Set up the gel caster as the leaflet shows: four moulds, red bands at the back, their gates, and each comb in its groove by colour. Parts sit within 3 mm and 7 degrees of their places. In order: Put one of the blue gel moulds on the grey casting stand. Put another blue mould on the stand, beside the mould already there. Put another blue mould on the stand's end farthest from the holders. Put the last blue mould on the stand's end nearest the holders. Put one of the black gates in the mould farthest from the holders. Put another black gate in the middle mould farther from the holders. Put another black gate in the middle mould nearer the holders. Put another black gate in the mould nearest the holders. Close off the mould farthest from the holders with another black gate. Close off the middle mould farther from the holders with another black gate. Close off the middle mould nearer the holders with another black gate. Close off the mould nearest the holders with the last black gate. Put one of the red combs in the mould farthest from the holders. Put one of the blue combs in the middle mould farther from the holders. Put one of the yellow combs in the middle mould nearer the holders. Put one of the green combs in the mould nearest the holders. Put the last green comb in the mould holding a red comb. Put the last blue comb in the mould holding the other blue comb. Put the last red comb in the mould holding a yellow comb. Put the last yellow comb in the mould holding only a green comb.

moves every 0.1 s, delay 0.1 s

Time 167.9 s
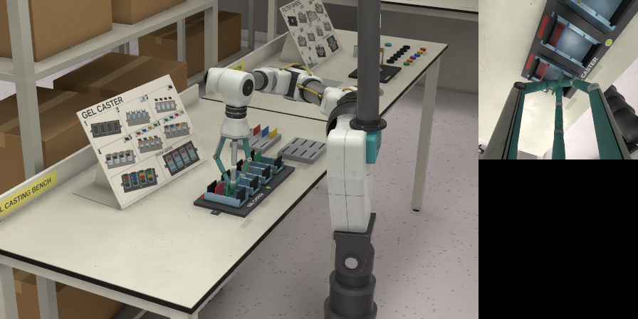C524 R496749759495600492588500452000t500494699i504504699m497504699e546698836

R501503499502500499500
R500504497504500498500
R499505496505500498500
R499505496505500498500
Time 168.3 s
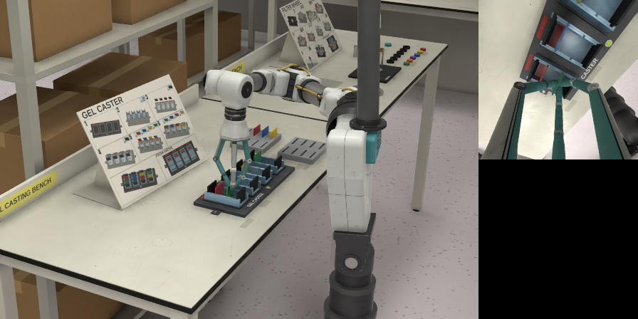C524 R496750759497600494588500452000t500494699i504504699m497504699e544699836

R499505497504500498500
R500502497
hold
hold
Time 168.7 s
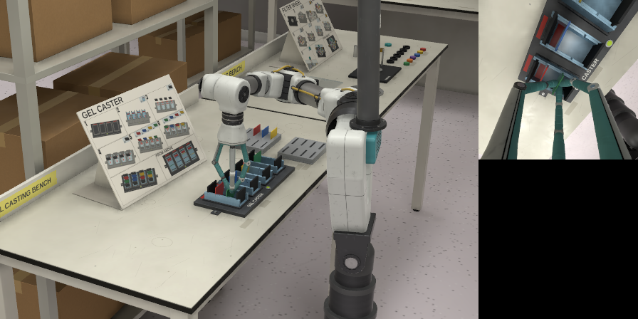C524 R496752758499600498588500452000t500494699i504504699m497504699e540699834

hold
Rt500515494i485487492m516490492
Rt500501500i500500501m500500501
Rt500499500i501500500m499500500
Rt500499500i501500500m499500500
Rt500499499i501500499m499500499
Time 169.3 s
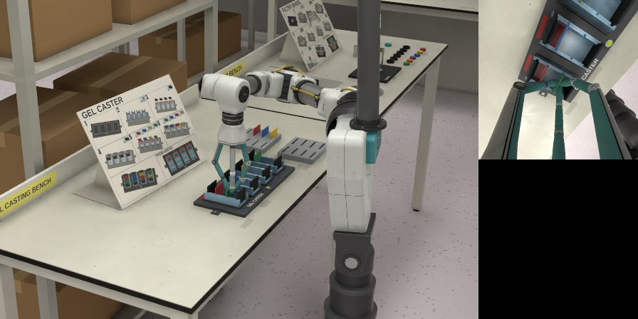C524 R496752758499600499588500452002t500492700i506505700m495505700e539699834

Rt500498499i502501499m498501499
Rt500494500i506502500m493502500
Rt500494500m493502500
Rt500497500m496501500
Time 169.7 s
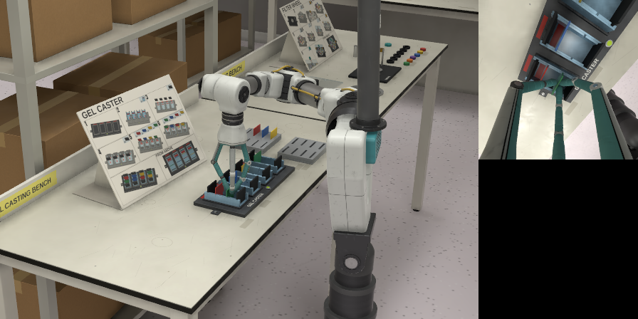C524 R496752758499600499588500452008t500488699i509506699m492507699e539699834

Rm499500500
R501493499
R501481499
R503474507t500500501
